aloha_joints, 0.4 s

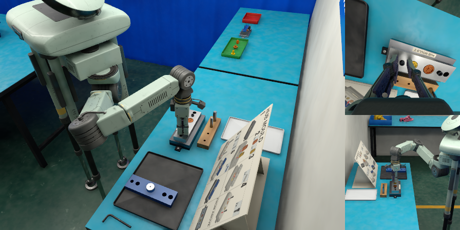R joints 43 103 -70 126 -68 98 45, 557 140 870, 0 0 -100, -66 75 0, 21. Torso joints 543. Base. Camera 1137 -389 1620, -59 48 -65, 66 75 -4
[0.745, 1.799, -1.230, 2.191, -1.183, 1.707, 0.793, 0.18, 0.543, 0.000, 0.000, 0.000]

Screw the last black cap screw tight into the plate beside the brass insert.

[0.741, 1.785, -1.222, 2.193, -1.192, 1.721, -0.160, 0.18, 0.543, 0.000, 0.000, 0.000]
